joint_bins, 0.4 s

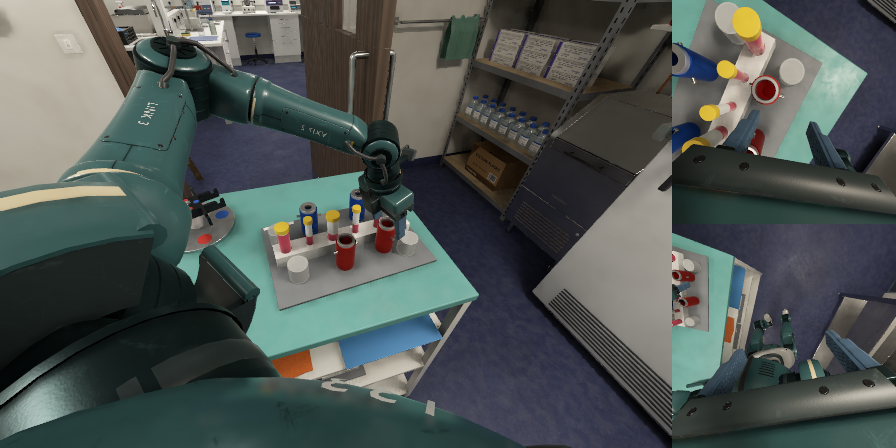R joints 162 34 -115 90 -32 110 -126, 310 -167 555, 0 0 -100, 0 -100 0, 110. L joints 110 54 -124 107 -93 58 -142, 489 259 148, 24 -7 -97, -25 -97 1, 66. Torso joints 476. Base. Head 42 43. Camera 91 56 549, 54 49 -68, 67 -74 0

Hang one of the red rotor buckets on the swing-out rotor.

128 128 128 128 128 128 128 255 125 108 134 88 158 154 148 153 128 128 128 128 128 128
